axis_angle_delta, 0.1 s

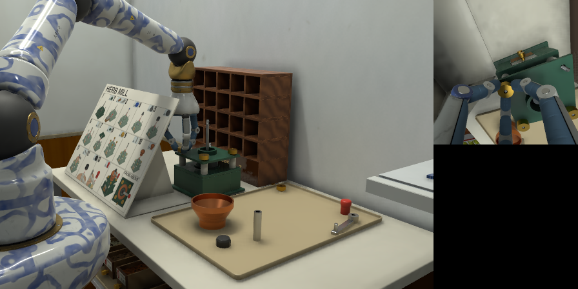R 539 250 939, 0 0 -100, 66 -75 0, 20, tips 0 -18 146, 15 9 146, -16 9 146. Base. Camera -52 -717 1219, 57 79 -23, 81 -59 1

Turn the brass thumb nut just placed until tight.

position: -0.1 0.1 0.1; rotation: 0.00 0.00 -1.00 7.5; gripper: 0.5; thumb: 0.0 1.7 -0.9; index: -2.2 -1.1 -1.4; middle: 2.1 -1.4 -1.4
base: 0.0 0.0 0.0
